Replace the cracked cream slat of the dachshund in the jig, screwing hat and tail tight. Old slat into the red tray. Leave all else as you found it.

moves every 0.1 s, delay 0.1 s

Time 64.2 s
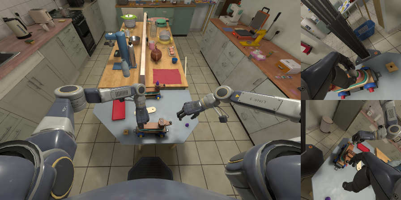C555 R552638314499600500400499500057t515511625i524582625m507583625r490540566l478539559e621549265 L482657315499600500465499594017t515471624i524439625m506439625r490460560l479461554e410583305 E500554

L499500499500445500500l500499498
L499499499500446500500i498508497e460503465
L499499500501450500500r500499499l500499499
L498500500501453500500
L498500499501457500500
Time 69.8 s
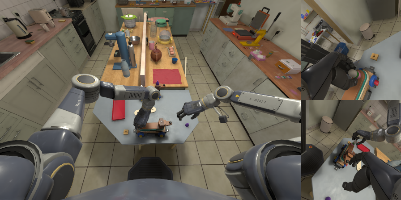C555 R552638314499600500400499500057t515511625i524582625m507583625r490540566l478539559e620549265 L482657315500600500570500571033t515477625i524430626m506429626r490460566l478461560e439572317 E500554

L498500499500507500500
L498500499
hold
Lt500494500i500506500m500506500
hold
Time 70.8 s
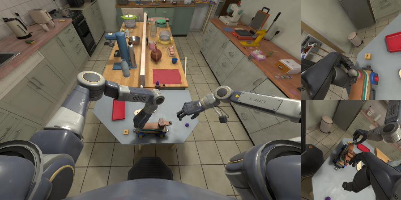C555 R552638314499600500400499500057t515511625i524582625m507583625r490540566l478539559e621549265 L482657315500600500579500562020t515472625i524438626m507437627r490460566l478461560e440571317 E500554

L500500499t501486497i499503498m500505497r500500497l501500498
L500500499500492500500t501486497
L499499498500471500500t501488497i499504499r500500497l501499497
L499499498501453499500i499505499m499506498r500500497l501500497e471511494
L499500499501446499500t501490498m499507498l501500497
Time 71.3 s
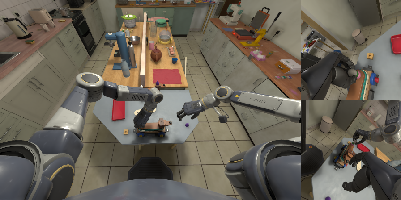C555 R552639314499600500400499500057t515511625i524582625m507583625r490540566l478539559e620549265 L482657315500600500558500582018t515470624i524438625m507436626r490460563l479460557e433574315 E500554

L499499499500445499500r500500497l500500498e460510488
L499499499500446500500r500500497l500500498
L500500500500446500500t500488497i499506498m500507497l500500498e455509479
L500500499500446499500r500499497l500499498
L500500499500446499500l500499498e454507470
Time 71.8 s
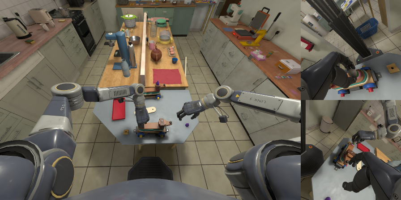C555 R552638314499600500400499500057t515511625i524582625m507583625r490540566l478539559e621549265 L482657315500600501459499591017t515470625i524439625m506437626r490460559l479461553e409580305 E500554

L500499500500446500500t500490497i499504499
L499499500500447500500r500499499l500499499e463498470
L500500500500452500500
L499500500500456500500t501489497i499505498r500499499l500499499e479486484
L499500500501461500500t501487496i499506498r499499499
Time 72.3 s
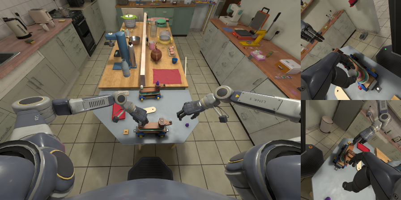C555 R552638315499600500400499500057t515511625i524582625m507583625r490540566l478539559e621549266 L482657315499600500402499518018t515470624i524438625m507437625r490458557l478459551e391577292 E500554

L499500499500466499500t501486496m499508497e489500486
L500500498500469499500e489530471
L500500499500468500500t501490498i499504499m500507498e493548461
L499500500500465500500i499504499r500499500
L499500501500462501500t501488497i499505499
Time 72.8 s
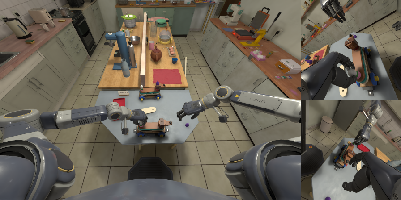C555 R553638315499600500400499500057t515511625i524582625m507583625r490540566l478539559e621549266 L482657315500600499411500455017t515470624i524438625m506437626r490458556l478458551e387593276 E500554

L499500501501458501500i499506498m499508497
L499500501501451501500t501489497i499505498m499507497
L498499502501447501500t501488496i499506498m499508497
L498499501501445501500t501486496
L498499501500449501500m500508497
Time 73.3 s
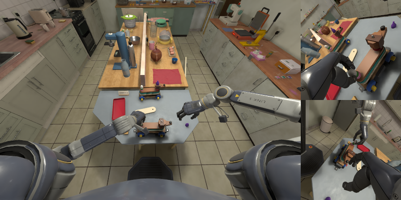C555 R552638315499600500400499500057t515511625i524582625m507583625r490540566l478539559e621549266 L482657315501600500478500402017t516470624i524439625m506437626r490457556l478458551e410623253 E500554

L498499500500459500500t500485496i498506498
L498499500501466500500
L498499499501470501500
L497500498500482501500
L497500498500494501500t500490497i500504499m500506498
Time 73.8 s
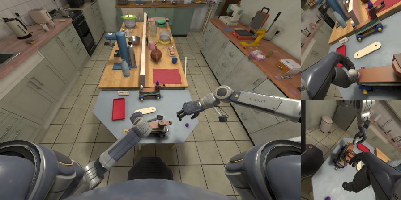C555 R552638315499600500400499500057t515511625i524582625m507583625r490540566l478539559e620549266 L482657315501600500546500411017t515470625i523439625m506437626r490457556l478458551e440632240 E500554

hold
Lt500488497
Lt500490497m500505498
L498499499500500500500t500496499i499501499m500501499
Lt499500500i500499500m500499500
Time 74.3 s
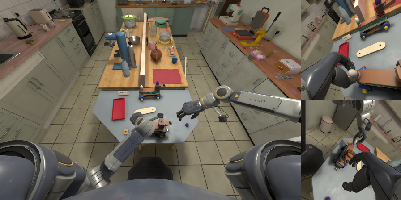C555 R552638315499600500400499500057t515511625i524582625m507583625r490540566l478539559e620549266 L482657315500600500548500412018t516471625i524439625m507438626r490457556l478458551e441632240 E500554

Lt500502500i500497500m500497500
L498499500501503500500t500503500i500496500m500496500
L499499500501515500500t500504500i500495500m500495500e467498517
L500499500500528500500t499505499i500493500m500494500r500502503l500501504e448493522
L498500499500534500500t499503500r500501503l500501503e443486520
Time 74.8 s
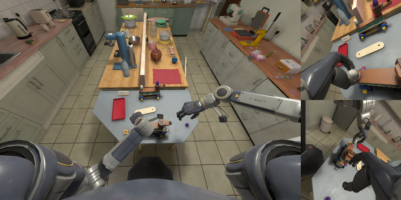C555 R552638315499600500400499500057t515511625i524582625m507583625r490540566l478539559e620549266 L482656316500600501535501406028t516475625i524434625m507432626r490457556l478458551e429631246 E500554

L499501498500541500500t499501500r500502507l501502506
L500500497499550500500r500500504l501500503
L501499497499554499500r500500504l500500503
L501499498500555499500r500500502l500500502
L500499499500550499500r500500502e455445541
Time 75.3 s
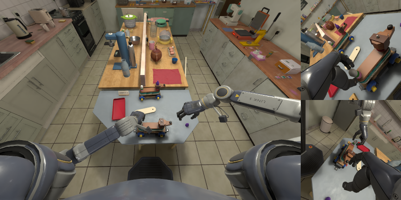C555 R552638315499600500400499500057t515511625i524582625m507583625r490540566l478539559e621549266 L482657315499600500450499413033t515477625i524430625m507429626r490459563l478460557e396611261 E500554

L500498500500544499500
L501498500500541499500r500501501l501500501
L501498500500538499500r500501501e493444548
L500499500500536499500
L500499500500536499500r500500501l500501501
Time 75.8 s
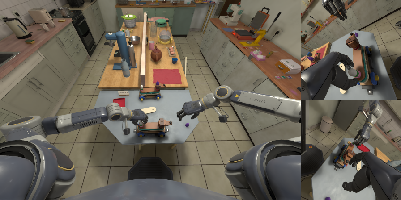C555 R552638315499600500400499500057t515511625i524582625m507583625r490540566l478539559e621549266 L482657315499600500403499475033t515477625i524430625m507429626r490460565l479460559e387582285 E500554

L501499500500538499500
L502499499500542499500
L501499498500546499500
L500499498500551499500e534502531
L500499498500554500500
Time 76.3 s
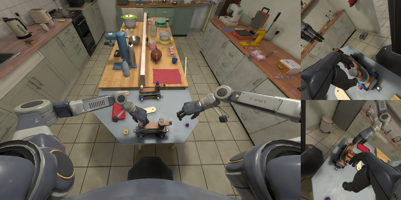C555 R553638315499600500400499500057t515511625i524582625m507583625r490540566l478539559e621549266 L482657315500600500414500551033t515477625i524430625m507429626r490459566l478461560e400583298 E500554

L500499499500555500500e546493535
L500500499500555500500
L499500499501554500500e548490526
L499500498501554501500e548484523
L498499498500554501500e547482519
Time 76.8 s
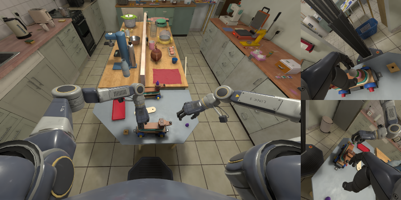C555 R552638314499600500400499500057t515511625i524582625m507583625r490540566l478539559e621549265 L482657315501600500500500600033t515477625i524430625m507429626r490459566l478461560e424578312 E500554

L498499499500554500500
L499500499500554500500e536486509
L499500499500542500500
L499499499500520500500
hold
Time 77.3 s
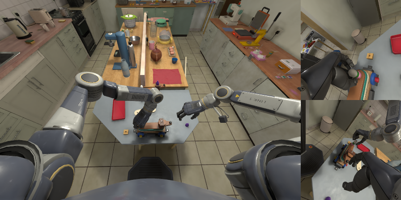C555 R552638314499600500400499500057t515511625i524582625m507583625r490540566l478539559e620549265 L482656315500600500578500562033t515477625i524430625m507429626r490459566l478461560e439571317 E500554

L498500499500500500500
hold
hold
L500500499t500494500i499504501m500506500
hold
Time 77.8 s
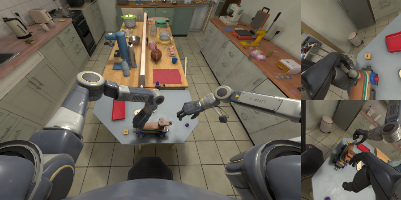C555 R552638314499600500400499500057t515511625i524582625m507583625r490540566l478539559e621549265 L482656315500600500579500561033t515477625i524430625m507429626r490459566l478461560e440571317 E500554

L500500499t500494500i500505500m500506500
Lt500495500i500507500m500506500
Lt500495500i500507500m500506500
Lt500500499i500506500m500501500
L499500499501500500500t500496499i500503499m499503499
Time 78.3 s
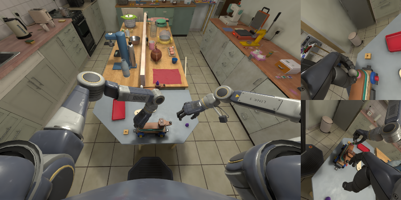C555 R552638314499600500400499500057t515511625i524582625m507583625r490540566l478539559e621549265 L482657315500600500579500562019t515471625i524437626m507437626r490459566l478461560e440572317 E500554

L499500499501496500500t501489497i499504498m499505497r500500498l501499498
L499500499500477500500t501485496i499506498m499507497r500500497
L499500499500457499500t501488497i499505498m500505498l501499497e476510495
L499499499500448499500m500505498r500500497
L499499499500446500500r500500497l500500498e462510489
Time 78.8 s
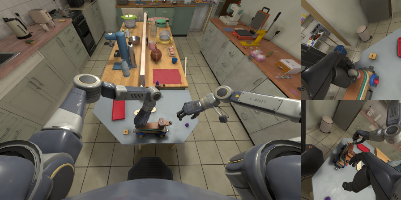C555 R552638314499600500400499500057t515511625i524582625m507583625r490540566l478539559e620549265 L482657315500600501545500589017t515470624i524438626m506437626r490459563l479460557e430576315 E500554

L499499499500445500500l500500498
L500499499500446499500i499506498m500506498r500500497l500500498e454510480
L500499499500446499500l500499498
L500499499500446500500r500499497l500499498e454508471
L500499499500446500500i499505499r500499497l500499498e457504469
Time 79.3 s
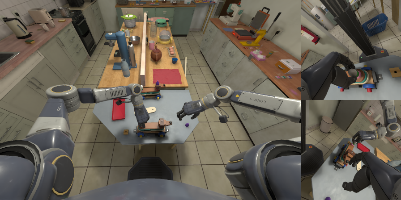C555 R552638314499600500400499500057t515511625i524582625m507583625r490540566l478539559e621549265 L482657315500600500446500584017t515470624i524438625m506437626r490460559l478460554e406581303 E500554

L500499499500446500500l500499498
L500499499500451500500e468497472
L500500500501456500500i498506498r500499499l500499499
L500500500501459500500e483483489
L499499499500464499500t502488497e487494487
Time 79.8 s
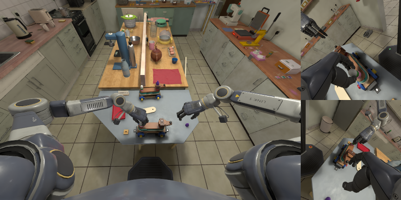C555 R553638315499600500400499500057t515511625i524582625m507583625r490540566l478539559e621549266 L482657315499600500400499507017t515470624i524438626m507437626r490458557l478458551e390577291 E500554

L500500499500467499500t502486496i499507498m500507497r499499499e489523474
L500500499500467500500t502488496i499506498m500506497e493544463
L500499499500465500500t502488497m500505498
L500500500500462500500t502487496m499506498
L500500500500459500500t502485496i499507498m499507498
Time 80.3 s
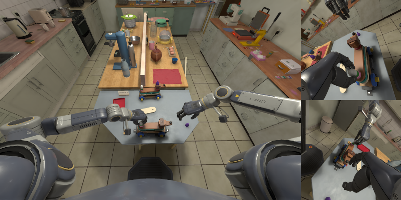C555 R553638315499600500400499500057t515511625i524582625m507583625r490540566l478539559e621549265 L483657315500600500416500446017t515470624i524438625m507437625r489457556l478458551e389598271 E500554

L499500500500453501500
L499499501500447501500m500507497
L499499501500445501500
L499500500500448501500
L499500498500458501500
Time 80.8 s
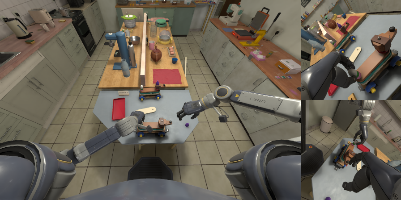C555 R552638315499600500400499500057t515511625i524582625m507583625r490540566l478539559e621549266 L482656316501600500494500400017t515469624i524438625m506438626r489457556l478458551e416626251 E500554

L499500497500467501500
L499500498500470501500
L499501497499477501500
L499500496499489501500
L498498498
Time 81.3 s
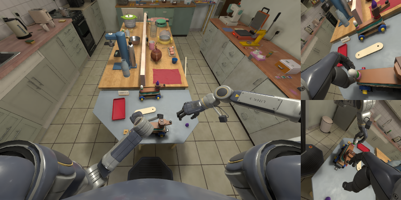C555 R552638315499600500400499500057t515511625i524582625m507583625r490540566l478539559e620549266 L482656316501600500547500412017t515469624i524438625m506438625r489457556l478458551e441632240 E500554

L498497499e510500494
Lt501487496m500506498e509500494
L499499498500500500500t501489497i499505498m500505498
hold
hold
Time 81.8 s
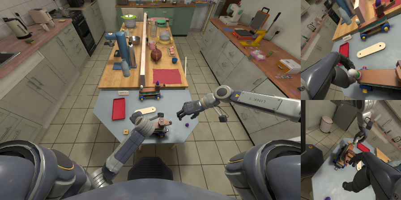C555 R552638315499600500400499500057t515511625i524582625m507583625r490540566l478539559e621549266 L482655315500600500548500412017t515470624i524438625m507438625r489457556l478458551e444632238 E500554

hold
R496496499 L498495499500501500500e504499498
R492493499 L496491500500502500500e501500500
R486494499 L490494500500505500500e470499519
R482497498500499499500 L483500502500508500500e441495535
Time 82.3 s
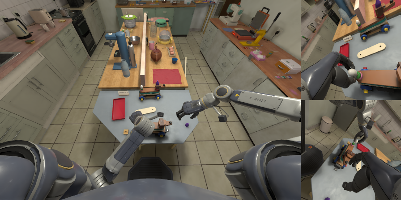C555 R550637315499600500400499501057t515511625i524582625m507583625r490540566l478539559e620548268 L481653316500600500546500411017t515470624i524438625m507438625r489457556l478458551e439632241 E500554

R479498499 L479503503500510500500e438489533
R471500500500499500500 L472507503500512499500t501487496i499507498e436481521
R461503499 L464514504500515500500t501489497i499506499
R454507498500499500500 L457519504500517500500t501488497
R451510498 L454522504499518500500t501489497
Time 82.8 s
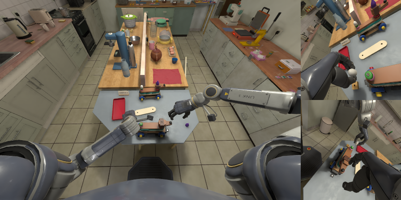C555 R535637315500600500400500499057t515511625i524582625m507583625r490540566l478539559e612546282 L466657318499600501524501403017t515469624i524438626m507437626r489457556l478458551e402618251 E500554

R457515498500499500500 L455524505499518500500t501487497i499507498m500506498
R470521499501498500500 L458526505500518500500t501486496m500507497
R483524499 L463528504500518499500t501485495i498508497
R494525498 L469530504500518499500m499507497
R500521498 L476533504501518500500
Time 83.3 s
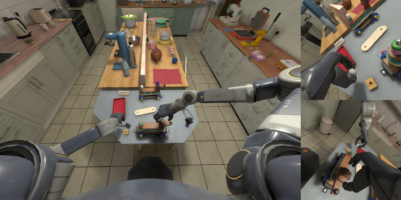C555 R518648315500600500400500496057t515511625i524582625m507583625r490540566l478539559e602552297 L444672321500600499490499401017t515469624i524438625m507437625r489457556l478458551e382597247 E500554

R502516499 L484537503501518500500
R501509499 L491535501501514500500
L496528500501508499500
R500500499 L500520499
L501513499500501500500t501490497i499506498m500505498
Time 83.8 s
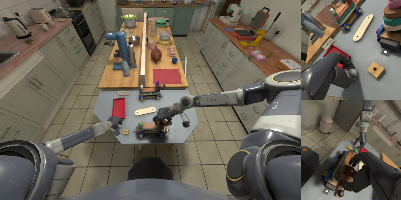C555 R518654315500600500400500496057t515511625i524582625m507583625r490540566l478539559e601556297 L437690322500600500466500406017t515469624i523438625m506438625r489457556l478458551e381596252 E500554

L501507499
hold
Lt501488497
Lt502487497m500506498
Lt502485496i499507498
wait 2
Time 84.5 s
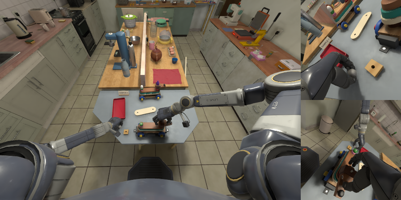C555 R518654315500600500400500496057t515511625i524582625m507583625r490540566l478539559e601556298 L437693323500600500466500406017t514470624i523438625m506438625r489457556l478458551e382597253 E500554

R501499500 Lm500507498
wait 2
R501500499
hold
Rt500503500i500496501m500496501 Lt501488497i499505498m500505498
R500500499500501500500t500504500i500495501 Lt500496499i500502499m500502499
Ri500495500m500495500 Lt500501500i500499500m500499500
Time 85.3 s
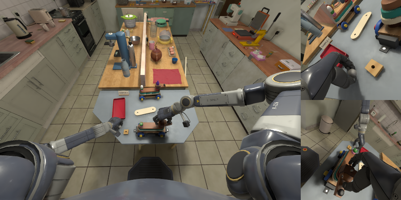C555 R518654315500600500400500497054t515512625i524581626m507581625r490540566l478539559e601556297 L437693323500600500466500406017t514470624i523438625m506438625r489457556l478458551e382597253 E500554

Rt500504500i500494500m500495500 Lt500502500i500498500m500498500
Rt500504500i500494500m500494500 L501500498t500504500i500497500m500497500
Rt500501500i499499500m500499500 L500495498t500505500i500496500m500496500
Rt501508499i499496499m499497499r500501499l501500499 L500488499t501509500i500492500m500490500r500502504l501502503
Rt501516497i499493498m499493497r500500497l501500497 L501480499500501500500t501506500m500493500r500501504l500501503
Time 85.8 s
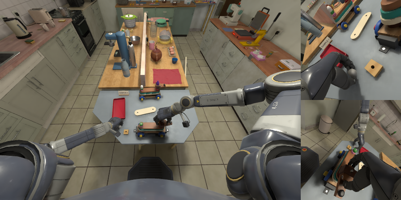C555 R518654315500600500400500497048t515514625i524577626m507577626r490540566l478539559e601556297 L437691322500600500466500406026t514475624i524434625m506434625r489457556l478458551e381595252 E500554

Rt501521496i499490498m499490497 L502473499500503500500t501503500r500502507l500501504
Rr500500497 L502464499500507500500e485461519
Rt501520496i499488498m500489497r500500497l501501498 L505458499500512500500r500500504l501502504e485448528
Rl501501498e502505498 L511456497500516500500r500500502e491442535
R500499499r500500497l500500498 L518456496500518500500r500500502l501501503e497441536
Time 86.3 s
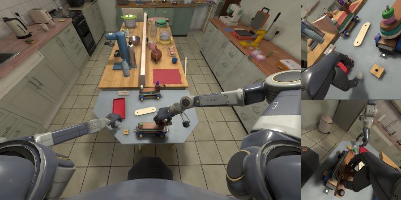C555 R518654315500600500400500497045t515516624i524576625m506576625r490540561l479540556e602556297 L439673322500600500453500412036t515479624i524428625m506428625r490459564l478460557e375573263 E500554

R501494498l500500498 L526460495500519500500
R501488498t501521496m500490498r500501497l500500498 L533466494500519500500r500500501
R500482499 L541474493500518500500
R500478499l500501498 L547480492500518500500
R501477499 L551486492500518500500
